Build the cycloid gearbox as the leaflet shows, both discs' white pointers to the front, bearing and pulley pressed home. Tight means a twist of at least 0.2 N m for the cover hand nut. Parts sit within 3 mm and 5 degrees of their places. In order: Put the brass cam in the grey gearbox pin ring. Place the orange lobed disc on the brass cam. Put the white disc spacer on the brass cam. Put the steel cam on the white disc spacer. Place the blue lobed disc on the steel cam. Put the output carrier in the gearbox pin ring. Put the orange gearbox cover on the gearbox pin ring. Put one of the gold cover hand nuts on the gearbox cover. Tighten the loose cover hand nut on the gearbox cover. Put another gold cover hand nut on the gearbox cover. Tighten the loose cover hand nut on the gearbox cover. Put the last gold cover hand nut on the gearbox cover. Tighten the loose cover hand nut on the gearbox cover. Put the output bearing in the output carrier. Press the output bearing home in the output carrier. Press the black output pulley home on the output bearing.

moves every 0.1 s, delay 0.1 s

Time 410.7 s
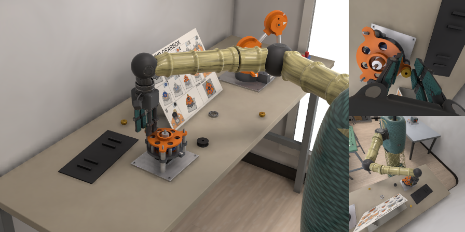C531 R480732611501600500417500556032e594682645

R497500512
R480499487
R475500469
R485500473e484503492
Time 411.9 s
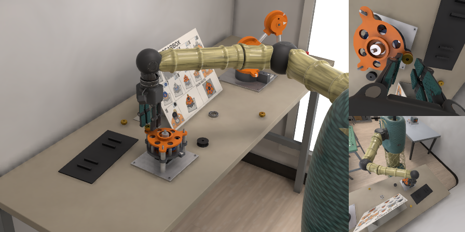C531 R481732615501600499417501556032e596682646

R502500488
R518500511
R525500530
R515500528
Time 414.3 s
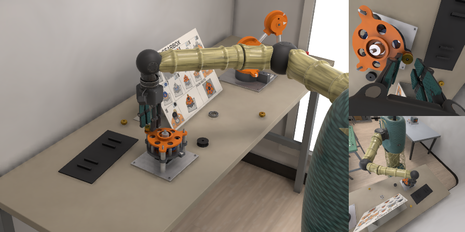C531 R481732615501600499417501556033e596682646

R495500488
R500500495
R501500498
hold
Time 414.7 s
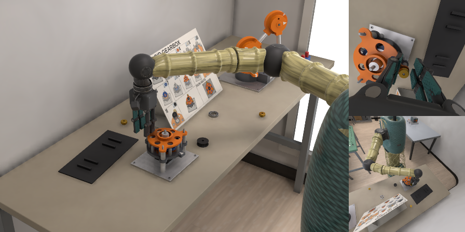C531 R477732609501600500417501556031e591683644

hold
R502500498
R506500499
R517500516
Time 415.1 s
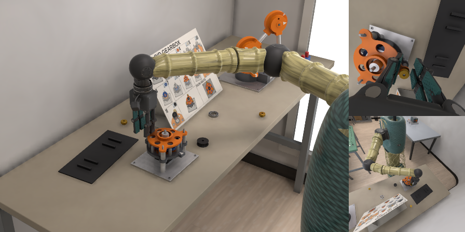C531 R477732608501600500417501556031e591683644

R524500532
R517499530
R500499514
R481500486e480501491
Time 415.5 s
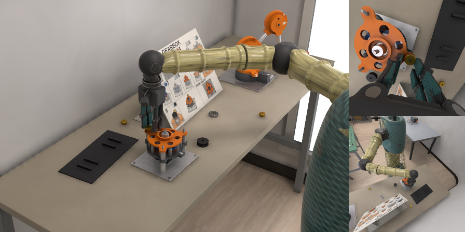C531 R484732617499600500417500556031e600682648

R474500466e470502486
R483500469e479502490
R499500484e498501499
R517500512e520502509
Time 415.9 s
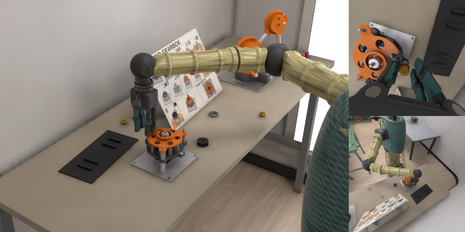C531 R478732609501600500417501556031e591682644

R525499531e529502513
R516500529
R501500516
R489499497
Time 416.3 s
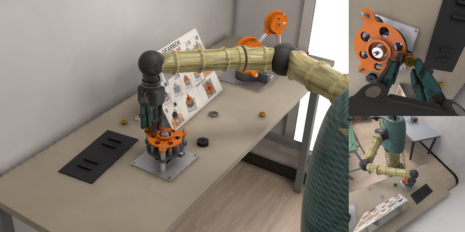C531 R484733617499600499417500556031e599683648

R486499485
R491499486
R497500491500501501468
R501500496
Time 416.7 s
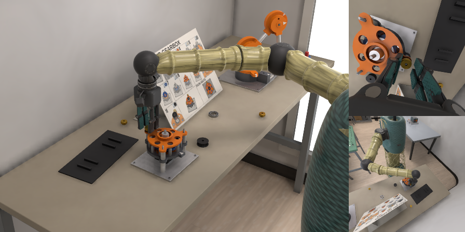C531 R480732614501600500417501556031e595682646

hold
hold
R500499499500502500500
R500499499500513500500
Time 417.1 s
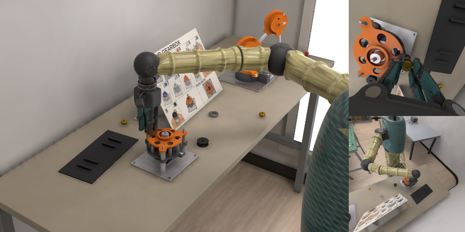C531 R480733613501600500417501556022e595682646

R500499499500525500500
R500499499500528500500e501504500
R500500499500525500500
R500500499500518500500
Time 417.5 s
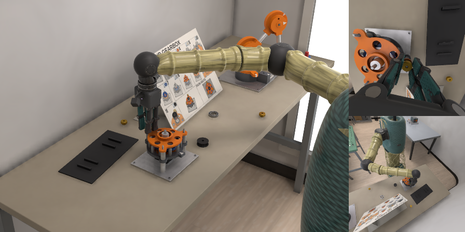C531 R481733613501600500436501577022e595683646

R500500499500512500500
hold
hold
hold
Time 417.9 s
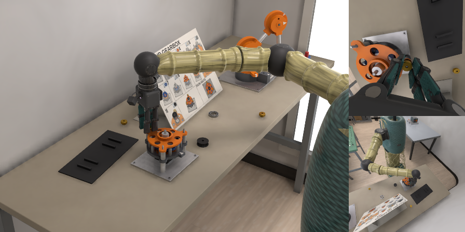C531 R481733613501600500451501587022e595683646

R499500499500510500500
R499500499500518500500
R499500499501516500500
R500500499500510500500
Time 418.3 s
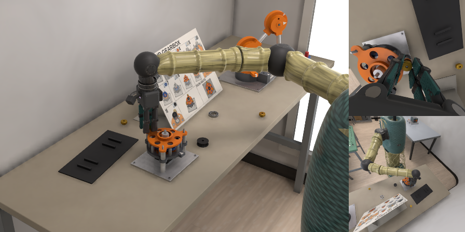C531 R480733613501600500462501593023e595683646

R500500499500505500500
hold
hold
R500499499500500500514
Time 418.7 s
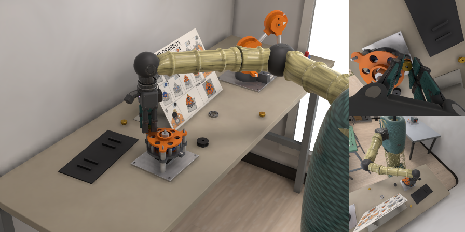C531 R480733613501600500471500596022e595683646

hold
hold
hold
R500499500
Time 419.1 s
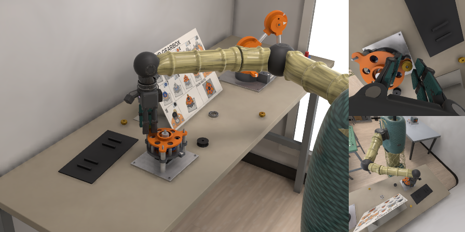C531 R480732613501600500471500596036e595683646

R499494501501501500500e501501500
R499488502502503501503
R496481506505509503500
R493476514508516506504
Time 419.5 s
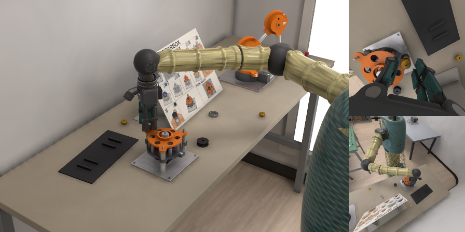C531 R480729614500600502475498597039e595682646

R487478524512524510500
R482485534516530514500
R477499544516533517500e499500499
R473512549515533520504e499510499
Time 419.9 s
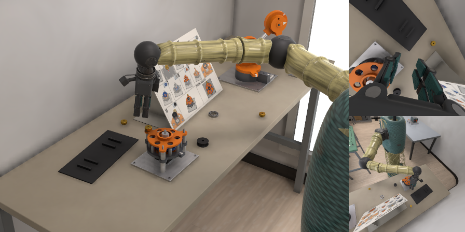C531 R473721626488596524515478596041e595676646

R473524551514531522500e497517498
R474529550514528524500e496523497
R475534548512526526500e497530496
R477537544511525527500
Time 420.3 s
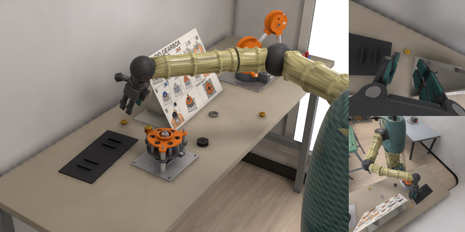C531 R462732648475583550563475573045e593682645

R482536537510521526500
R486531527508516523500
R491524517505511517500
R495516510504506511500
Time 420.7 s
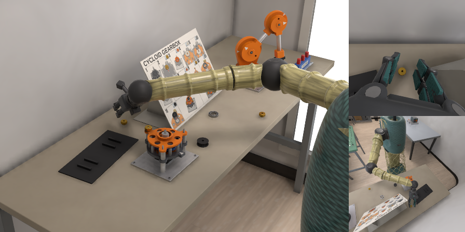C531 R454746663467566568587495548045e591695642

R498508504
hold
R500500500
hold
hold
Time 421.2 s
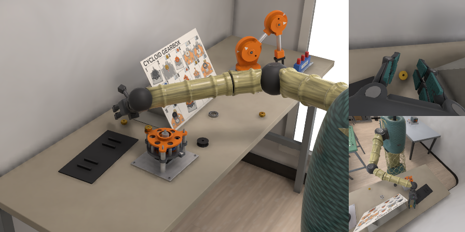C531 R453749664465562570589499545045e591699641

R500503500
R500506501
R500511500
R500513500
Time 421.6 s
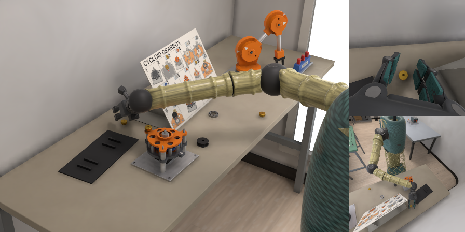C531 R453751665465562570589499545045e591700641

R500512500
R500508500
R500504499
hold
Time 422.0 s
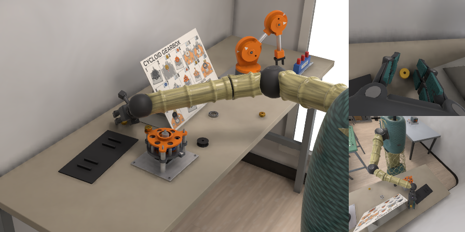C531 R453756665465562570589499545045e591702640

R500499499500500500460
R500499499500500500460
R500499500500500500460
R500500500500500500473
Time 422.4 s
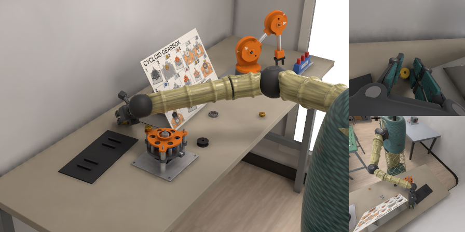C531 R453756665465562570589499545024e591702640

hold
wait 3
R500493499
R501486497500499500500e504497503
R503474493500495500500e512491508
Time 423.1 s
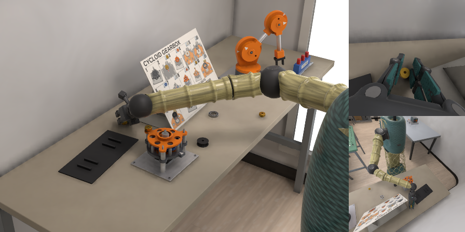C531 R453755665465562570589499545024e591702640

R506466487499491500500e518486512
R510458479499486500500
R514456470500482500500
R519460461500481500500
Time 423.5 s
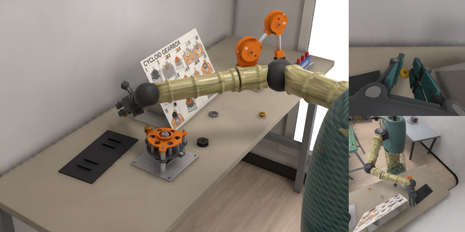C531 R456741659456562565582500557024e598696645

R522466455499480500500
R524473450499480500500e534490512
R526478446500480499500
R527485444500480499500
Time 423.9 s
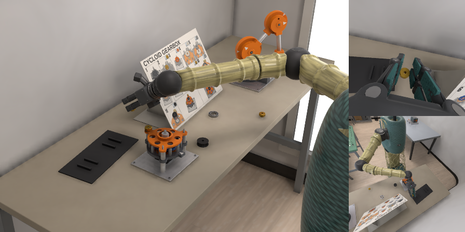C531 R465726640439562549562500578024e613689652

R527489444499481500500
R528493443499480500500e525498505
R528496442500479499500e524499505
R527500442500478499500e521498504
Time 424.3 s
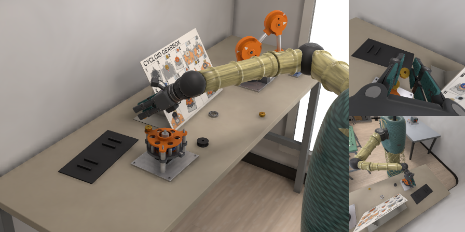C531 R477721616427562530538500593024e625686655

R526504444499477499500e520499503
R523507452499479500500
R519509460499481500500
R513510472499486500500
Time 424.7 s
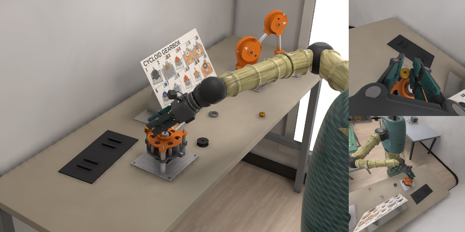C531 R489722593422562506507499600024e633686656

R508508482500491500500
R504504491500495500500
hold
hold
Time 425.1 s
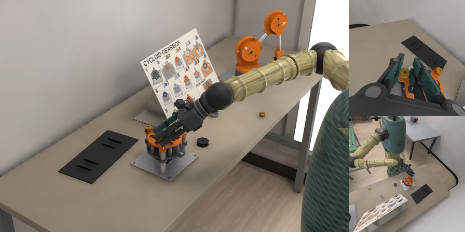C531 R493725584422562494492500600024e636686657

hold
R500502499
R500503499
R500505500
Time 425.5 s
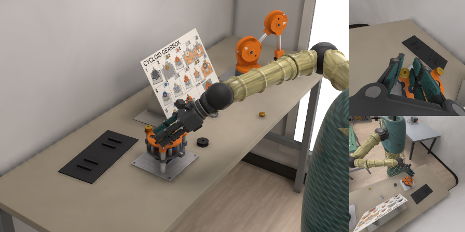C531 R493725584422562494492500600024e636686657

R501506500
R501506500
R500505499
hold
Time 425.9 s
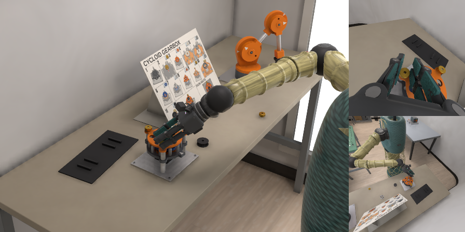C531 R493728584422562494492500600024e637687657

hold
hold
R500500500
R500502500
hold
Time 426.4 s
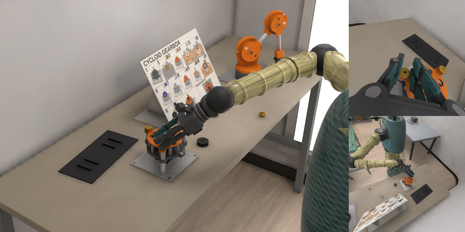C531 R493728584422562494492500600024e636687657

R500502499
hold
R500501499500500500514
hold
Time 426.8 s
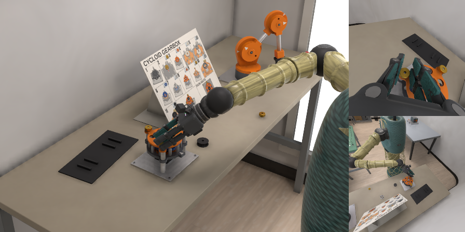C531 R493729585422562494492500600024e637688657

hold
hold
hold
R499497500500500498500
R499495500500500494500
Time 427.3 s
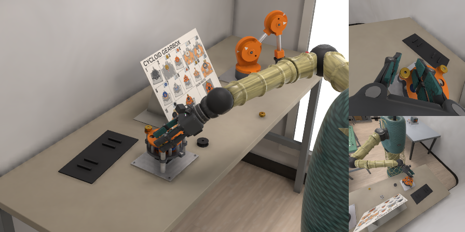C531 R493729584422562494492500600038e637688657

R500494499501500485500e480477500
R500495499501501476500e467468498
R500497499501503466500e449461493
R501499499501504460497
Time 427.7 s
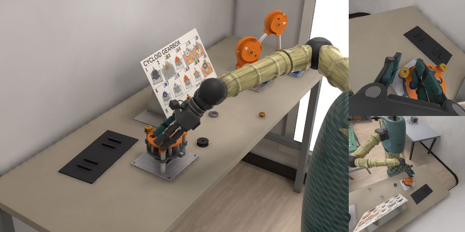C531 R493727585436577495492501600038e628679656

R501500498500506460500
R502501498500508465500
R501500498501507475500
R500500499501506484500e472493488
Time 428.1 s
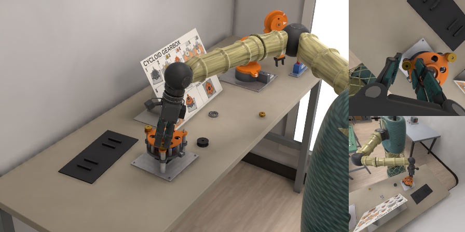C531 R494728585485599498502502600035e604665650

R500500500501504491500
R500500500501501497500
hold
hold
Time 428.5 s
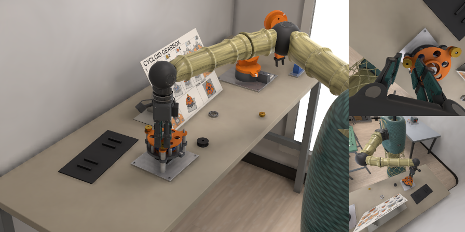C531 R494728585501600500508500600035e597663646

R494504500
R488508501
R486509501
R488508501500500500496
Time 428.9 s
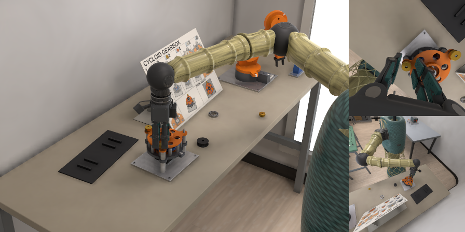C531 R492729585500600500507500600035e594664645

R494504498
R501501494
R521500492e514502507
R538500494e528502513
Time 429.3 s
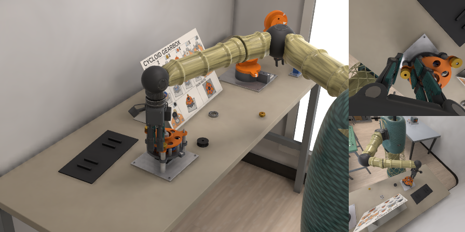C531 R489732584501600500507500600032e592665644

R532500501e525503511
R510499508
R479500510
R461501505
